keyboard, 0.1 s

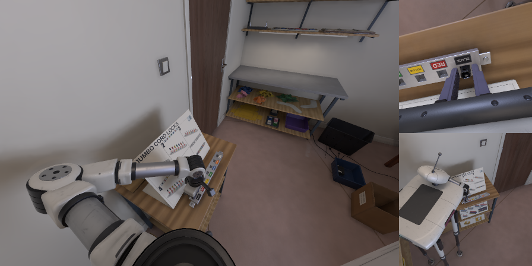R -21 642 290, -2 100 0, -47 -1 -88, 24. Base. Camera 678, 0 66 75, 100 0 0

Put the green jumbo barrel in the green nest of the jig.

> r11
